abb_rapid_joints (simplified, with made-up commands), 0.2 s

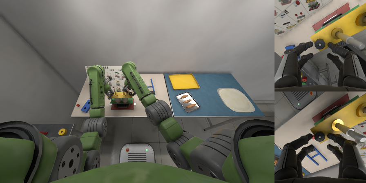R joints -28 12 66 24 46 -128 14, 533 46 1041, 0 0 -100, 50 86 0, 39, tips 19 -28 146, 18 27 146, -18 27 147, -18 -28 146. L joints 5 -7 58 67 106 163 159, 502 238 1042, 0 0 -100, -52 -85 0, 38, tips 18 27 147, 18 -27 147, -18 -28 146, -18 28 146. Torso joints 841. Base. Camera 105 1 1676, 56 0 -83, -1 -100 0
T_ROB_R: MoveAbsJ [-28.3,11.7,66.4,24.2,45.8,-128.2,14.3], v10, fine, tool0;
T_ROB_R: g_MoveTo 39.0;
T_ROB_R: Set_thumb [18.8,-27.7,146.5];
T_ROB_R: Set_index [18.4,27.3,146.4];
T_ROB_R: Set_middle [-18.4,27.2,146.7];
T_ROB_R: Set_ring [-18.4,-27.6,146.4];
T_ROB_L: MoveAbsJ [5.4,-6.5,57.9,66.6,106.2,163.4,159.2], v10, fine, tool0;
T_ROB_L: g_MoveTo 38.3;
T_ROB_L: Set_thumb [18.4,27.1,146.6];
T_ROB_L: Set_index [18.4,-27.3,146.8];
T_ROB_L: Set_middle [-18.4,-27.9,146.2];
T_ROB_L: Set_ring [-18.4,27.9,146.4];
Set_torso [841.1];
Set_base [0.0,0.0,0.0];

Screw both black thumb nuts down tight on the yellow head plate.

T_ROB_R: MoveAbsJ [-28.3,11.6,66.5,24.2,45.8,-128.2,14.4], v10, fine, tool0;
T_ROB_R: g_MoveTo 33.8;
T_ROB_R: Set_thumb [18.8,-23.7,146.5];
T_ROB_R: Set_index [18.4,22.5,145.4];
T_ROB_R: Set_middle [-18.4,22.4,145.7];
T_ROB_R: Set_ring [-18.4,-22.8,145.4];
T_ROB_L: MoveAbsJ [5.5,-6.4,57.5,66.9,106.5,163.3,159.3], v10, fine, tool0;
T_ROB_L: g_MoveTo 27.1;
T_ROB_L: Set_thumb [18.4,20.9,146.6];
T_ROB_L: Set_index [18.4,-21.4,146.8];
T_ROB_L: Set_middle [-18.4,-20.6,146.2];
T_ROB_L: Set_ring [-18.4,19.6,146.4];
Set_base [-0.1,0.0,0.0];
